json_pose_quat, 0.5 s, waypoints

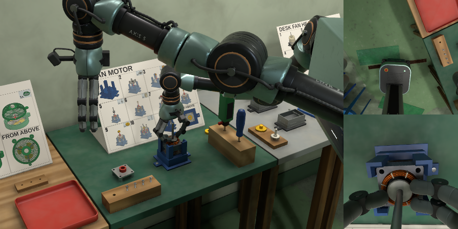R 435 -480 92, -4 -1 -100, 87 50 -4, 23, tips 0 -22 130, 12 18 131, -12 18 131. L 628 -10 473, 3 -2 -100, 2 -100 2, 126, tips 0 75 145, 12 -74 147, -12 -74 147. Base. Camera 480 893 964, -3 -87 -49, -100 2 1
{"right": {"position": [0.435, -0.480, 0.092], "rotation": [0.013, -0.501, -0.865, 0.015], "gripper": 0.023, "thumb": [0.000, -0.022, 0.130], "index": [0.012, 0.018, 0.131], "middle": [-0.012, 0.018, 0.131]}, "left": {"position": [0.628, -0.010, 0.473], "rotation": [0.010, 1.000, 0.010, 0.014], "gripper": 0.126, "thumb": [0.000, 0.075, 0.145], "index": [0.012, -0.074, 0.147], "middle": [-0.012, -0.074, 0.147]}, "base": [0.000, 0.000, 0.000]}

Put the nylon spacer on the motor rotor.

{"right": {"position": [0.434, -0.480, 0.091], "rotation": [0.013, -0.502, -0.865, 0.016], "gripper": 0.037, "thumb": [0.000, -0.029, 0.130], "index": [0.012, 0.026, 0.131], "middle": [-0.012, 0.026, 0.131]}}
